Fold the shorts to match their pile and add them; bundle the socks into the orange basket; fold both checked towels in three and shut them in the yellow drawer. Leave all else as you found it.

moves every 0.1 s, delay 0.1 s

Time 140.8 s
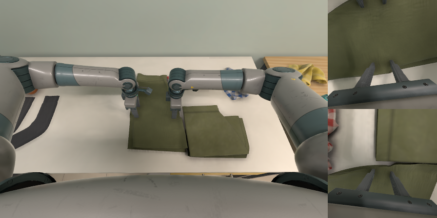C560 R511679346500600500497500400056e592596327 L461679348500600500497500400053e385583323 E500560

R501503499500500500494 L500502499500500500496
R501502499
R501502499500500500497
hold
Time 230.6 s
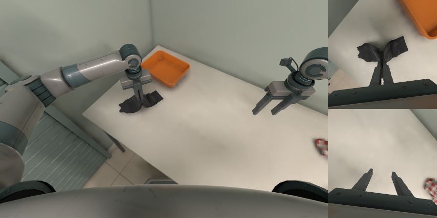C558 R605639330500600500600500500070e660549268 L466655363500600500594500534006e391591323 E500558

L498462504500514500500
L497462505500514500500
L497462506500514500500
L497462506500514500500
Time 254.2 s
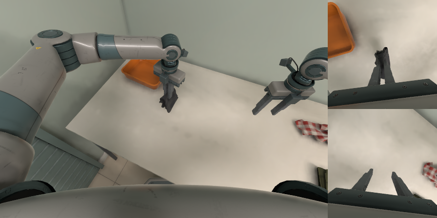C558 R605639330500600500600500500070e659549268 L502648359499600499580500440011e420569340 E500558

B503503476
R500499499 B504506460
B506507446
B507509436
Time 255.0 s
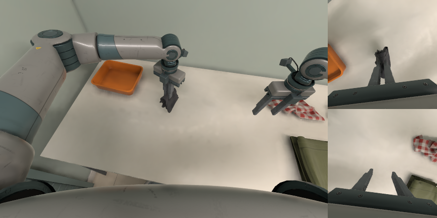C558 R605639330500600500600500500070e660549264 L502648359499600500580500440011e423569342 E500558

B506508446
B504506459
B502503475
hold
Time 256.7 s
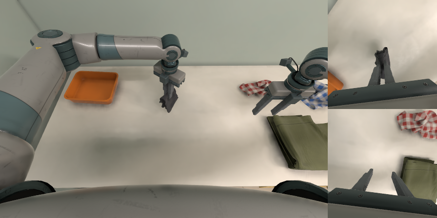C558 R605639330500600500600500500070e659549268 L502648359499600500580500440011e420569340 E500558

L472488508502496502500
L464485511502494503500
L456483513503493505500
L451482515503492506500
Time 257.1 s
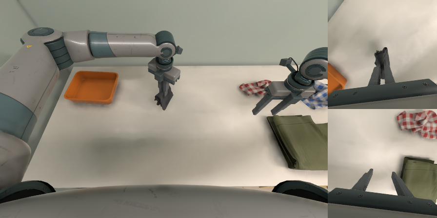C558 R605639330500600500600500500070e659549268 L493644362497600502584504445011e412566339 E500558

L448482516504491506500e470483494
L447483516504491506500e470482493
L447486516504491505500
L447488516504491505500
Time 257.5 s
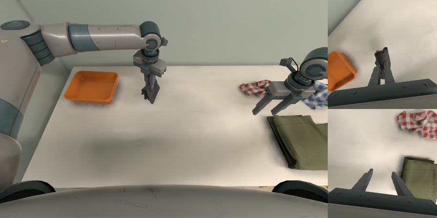C558 R605639330500600500600500500070e659549268 L476638368490599506588511455011e401560336 E500558

L446491516504491506500
L446494516504491507500
L445497516504492508500
L445498516503493509500e482492492
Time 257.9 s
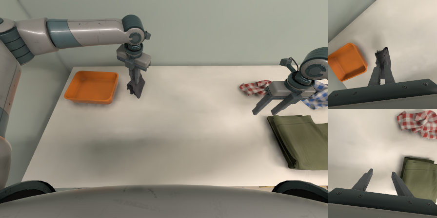C558 R605639330500600500600500500070e660549268 L460636373484598508592518464011e393558333 E500558

L445498516503495509500
L445498515503495509500
L445499515503495510500
L444499515503495510500
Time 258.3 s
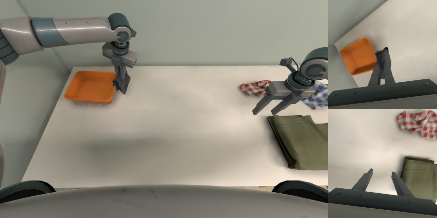C558 R605639330500600500600500500070e660549268 L441635379474596510592528471011e386556330 E500558

L444500514503495510500e489496494
L444500514504494510500e488495493
L444501514504494510500
L444501514504494510500
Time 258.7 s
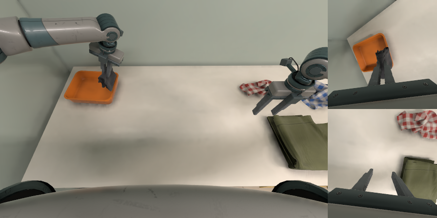C558 R606639330500600500600500500070e660549268 L420635385461592511589540479011e380554326 E500558

L444503514503495510500
L444504513503495509500
L444505513503495509500
L444505513503495510500e496504497
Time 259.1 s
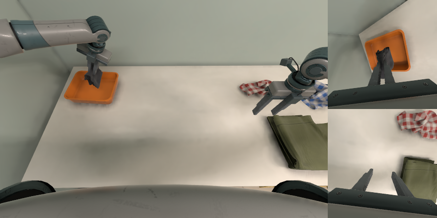C558 R606639330500600500600500500070e660549268 L400637390451587511585550486011e376555323 E500558

L447506512503495509500e498503498
L452506511503496509500
L462505509503497507500
L471505506502498505500
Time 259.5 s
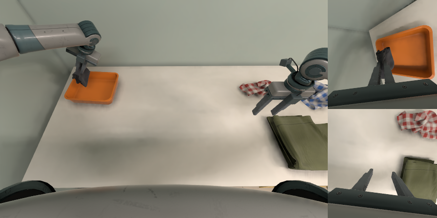C558 R606640330500600500600500500070e660549268 L384640394443581510581558492011e375556322 E500558

L483502503502498503500
L492500501501499502500
hold
hold
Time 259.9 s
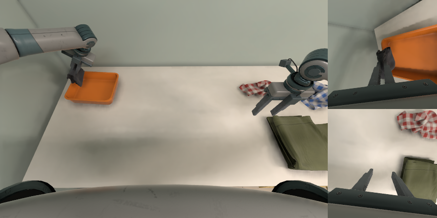C558 R606640330500600500600500500070e660549268 L377641396439579510579562495011e374558322 E500558

hold
hold
hold
hold
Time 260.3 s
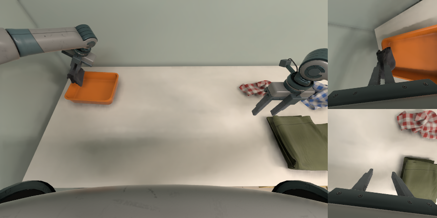C558 R606640330500600500600500500070e660549268 L377641396439578510578562494011e374558322 E500558

L500499499501499501500
hold
hold
hold
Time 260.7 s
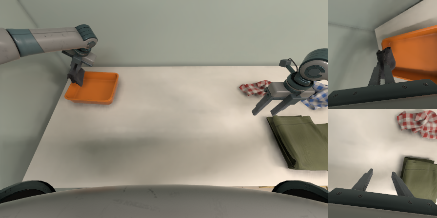C558 R606640330500600500600500500070e660549268 L377641396439578510578562495011e375558322 E500558

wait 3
E510497
E534490
E561482
E577477
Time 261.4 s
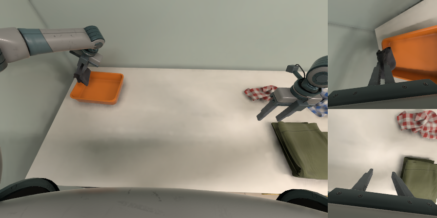C556 R616641318500600500599500489070e663550250 L396642408440578517577562487011e385559334 E506556

E569479
hold
hold
hold
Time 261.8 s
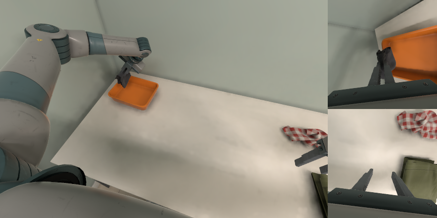C552 R632642287500600500594500466070e663551211 L439643426446578530572562469011e412560357 E520552

hold
hold
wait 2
Re500505501 L499503499
L498507498500500501500
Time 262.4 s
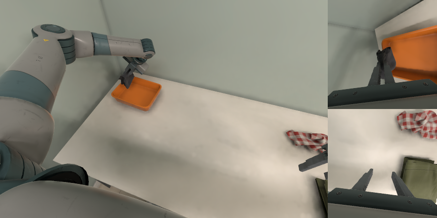C552 R633642286500600500594500465070e662551209 L441643426446578531572562469011e413560357 E520552

L498513498
L498516498500499502500
L498521498501499503500
L499523497501499503500
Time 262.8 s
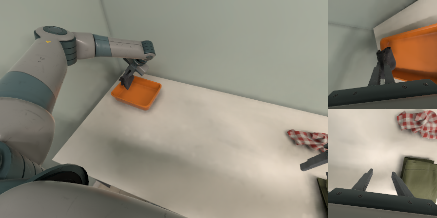C552 R633640286500600500594500465070e662550209 L440647426444577530571563469011e415563357 E520552

L499523497501500503500
L499522498501500503500
L500521498
L501519498501499502500
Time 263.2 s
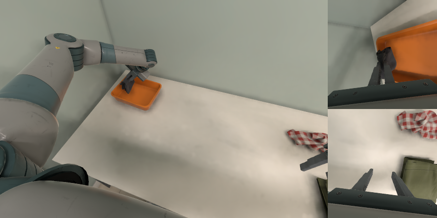C552 R633640286500600500594500465070e662550209 L440656425442575530569566469011e418568358 E520552

L502518497501499502500
L505517496
L510516494e518510502
L514515493
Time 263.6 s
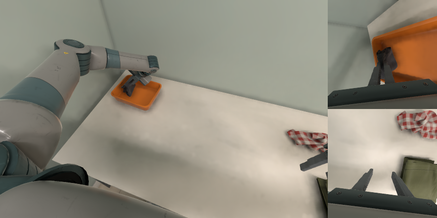C552 R633640286500600500594500465070e662550209 L442662424440574530568567470011e422572358 E520552

L518514492
L519514491
L519514491500500499500
L518514491499500498500
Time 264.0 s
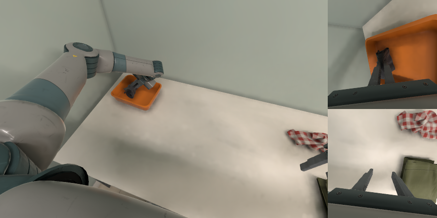C552 R633640286500600500594500465070e662550209 L449667421440574530568567470011e427575358 E520552

L517514492499500497500
L517514492499500497500
L517513492499500497500
L515511493499500497500
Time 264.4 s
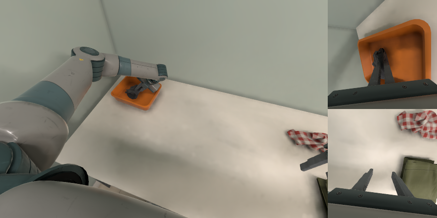C552 R633640286500600500594500465070e662550209 L455672419443577529571564469011e431579358 E520552

L512508494
L509506495500500498500
hold
hold
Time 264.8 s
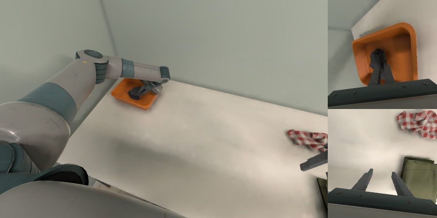C552 R633640286500600500594500465070e662550209 L459675417445578529572562469011e433580357 E520552

L499500499
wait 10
L499499499500500500505
L499499499500500500510
L500499499500500499507
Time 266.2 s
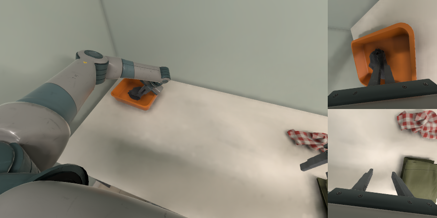C552 R633640286500600500594500465070e662550209 L459675417445579529572562468012e433581357 E520552

L500498500500500499510
L500498500
L500498500500500499507
hold
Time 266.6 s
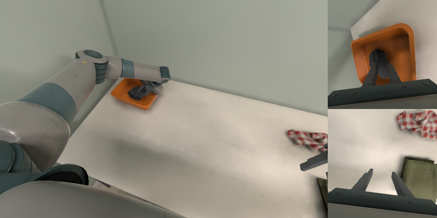C552 R633640286500600500594500465070e662550209 L459675417446579528573561468031e432581357 E520552

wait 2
L499499499
hold
L500498499
L502494498500500499500
